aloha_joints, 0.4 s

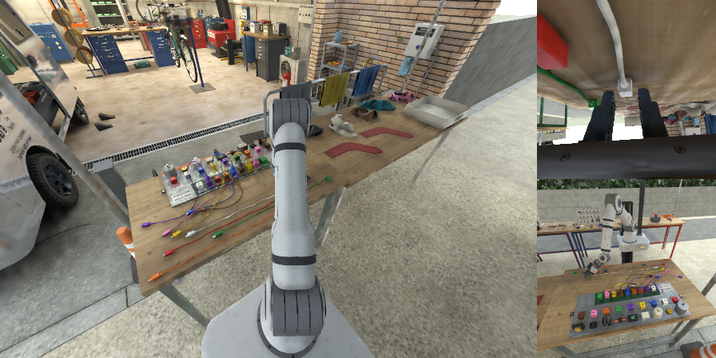R joints 32 48 106 -97 42 -35, 495 -450 25, -2 -78 -63, 100 -2 -1, 24. Torso joints 523. Base. Camera -7 105 708, 60 -39 -70, -54 -84 0
[0.562, 0.840, 1.848, -1.690, 0.740, -0.603, 0.21, 0.523, 0.000, 0.000, 0.000]

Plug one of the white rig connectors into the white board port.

[0.563, 0.848, 1.844, -1.697, 0.740, -0.597, 0.00, 0.523, 0.000, 0.000, 0.000]
